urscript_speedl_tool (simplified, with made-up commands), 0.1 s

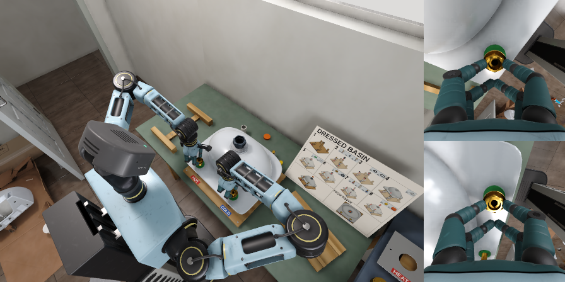R 12 847 357, 0 100 0, -61 0 -79, 23, tips 19 -19 131, 19 20 131, -19 7 127, -19 -7 127. L -141 848 514, 0 100 0, -30 0 -95, 22, tips 19 20 131, 19 -19 131, -19 -6 126, -19 5 126. Base. Camera 1013, -6 81 58, 100 7 0

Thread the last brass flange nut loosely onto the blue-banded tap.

right: speedl(in_tool([0.003, -0.043, -0.003, 0.00, 0.02, 2.13]), a=5)
right: rq_move(236)
right: set_thumb([0.000, 0.000, 0.000])
right: set_index([0.000, 0.000, 0.000])
right: set_middle([0.000, 0.000, 0.000])
right: set_ring([0.000, 0.000, 0.000])
left: speedl(in_tool([0.004, -0.041, 0.001, -0.01, 0.05, 2.15]), a=5)
left: rq_move(238)
left: set_thumb([0.000, 0.000, 0.000])
left: set_index([0.000, 0.000, 0.000])
left: set_middle([0.000, 0.000, 0.000])
left: set_ring([0.000, 0.000, 0.000])
set_base([0.000, 0.000, 0.00])
